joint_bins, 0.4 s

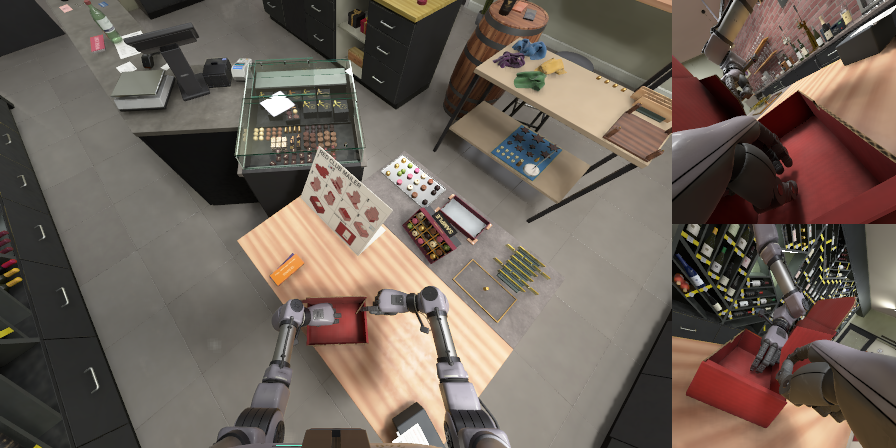R joints -12 10 87 71 -80 -96, 271 -150 983, -3 38 -92, 12 92 38, 0, tips 33 78 95, 26 106 123, 5 40 64, -11 38 58, -27 37 55. L joints -11 -10 73 48 -67 -109, 235 19 902, 2 -28 -96, -9 96 -28, 17, tips 15 -31 124, 22 -64 125, 5 -63 125, -11 -40 66, -27 -38 60. Torso joints 796. Base. Head 0 66. Camera 219 0 1886, 41 0 -91, 0 -100 0

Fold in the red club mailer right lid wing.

139 115 122 114 133 128 0 128 128 128 129 129 128 128 128 128 128 128 128 128 128 128 128 128 128 128 128 128 97 128 128 128 128 128 128 128 128 128 128 128 128 128 128 128 128 128 128 128 128 128
